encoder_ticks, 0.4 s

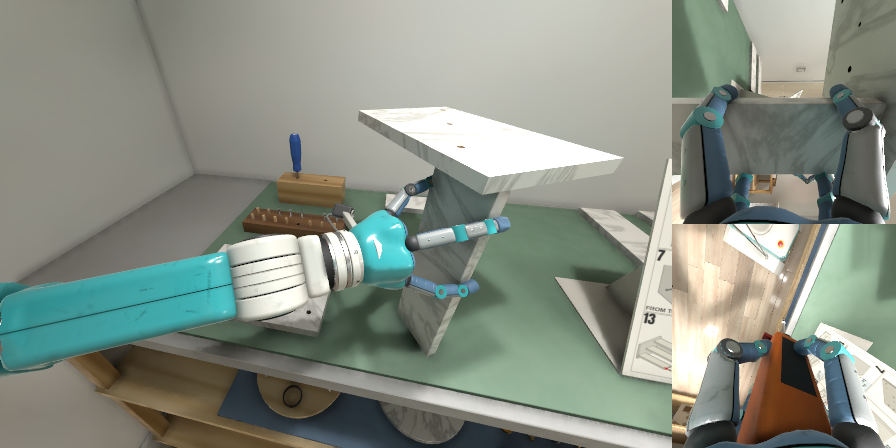R joints 58 74 -63 125 83 -84 78, 362 -307 241, -1 -1 -100, 97 -26 0, 36, tips 0 -25 122, 24 0 122, 0 25 122, -26 0 122. L joints 14 24 -50 105 -21 -8 -89, 432 -7 210, 65 -76 -2, 54 44 72, 116, tips 0 68 123, 68 0 122, 0 -61 126, -60 0 126. Torso joints 620. Base. Head 22 35. Camera 159 32 392, 77 30 -57, 37 -93 0
2703,2895,1330,3470,2994,1091,2930,36,0,-25,122,24,0,122,0,25,122,-26,0,122,2207,2325,1484,3245,1811,1962,1036,116,0,68,123,68,0,122,0,-61,126,-60,0,126,620,0,0,2048,2293,2441

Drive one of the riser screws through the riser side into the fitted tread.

2703,2896,1330,3470,2995,1091,2930,22,0,9,99,-24,5,77,2,-23,72,20,7,80,2193,2312,1495,3229,1794,1986,1028,101,0,13,120,19,16,120,-4,-15,122,9,13,107,620,0,0,2048,2293,2441
